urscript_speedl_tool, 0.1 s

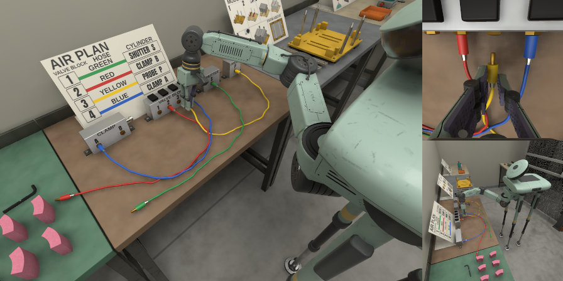R -102 555 702, -15 98 -14, 72 20 67, 14. Base. Camera 608, -2 74 67, 100 2 0

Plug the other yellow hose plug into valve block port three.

speedl(in_tool([0.006, 0.005, 0.014, 0.00, 0.00, 0.00]), a=5)
rq_move(254)
set_base([0.000, 0.000, 0.00])
